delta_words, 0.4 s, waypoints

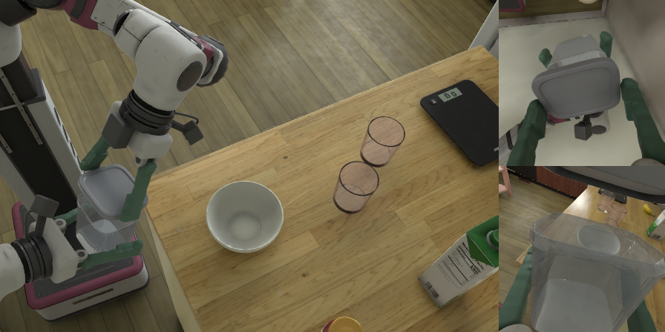R -179 696 323, 70 41 58, 64 -1 -77, 89. L -170 595 335, -46 79 -41, 64 -2 -77, 92. Camera 888, 4 84 53, 100 -5 0

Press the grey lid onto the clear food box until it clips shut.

R right 1 away 1 close 23 L left 8 down 19 near 8 tipleft 1 close 14
